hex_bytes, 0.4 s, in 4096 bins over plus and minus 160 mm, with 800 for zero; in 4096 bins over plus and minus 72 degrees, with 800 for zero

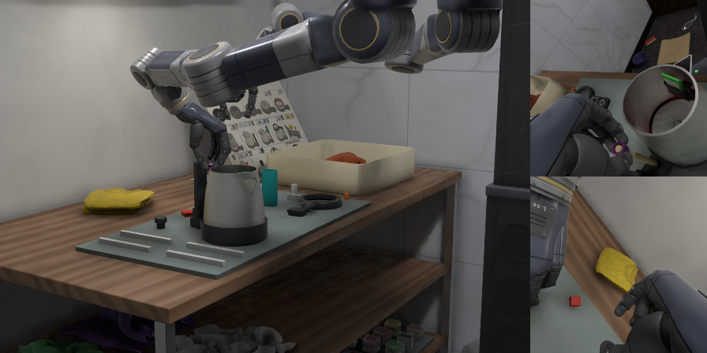R -65 205 1778, 0 100 -1, -98 0 18, 19, tips 15 23 125, 15 71 125, 6 44 74, -10 40 66, -21 39 59. L -120 301 1632, 0 100 1, -96 1 -28, 7, tips 16 -37 123, 20 -60 124, 4 -59 124, -12 -56 121, -28 -58 109. Base. Camera 456, 0 20 98, 100 1 0

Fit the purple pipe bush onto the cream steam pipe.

7FE804803800800800CC7800800800800800800800800800800800800800800800801801806800800800FFF800800800800800800800800800800800800800800800800800800
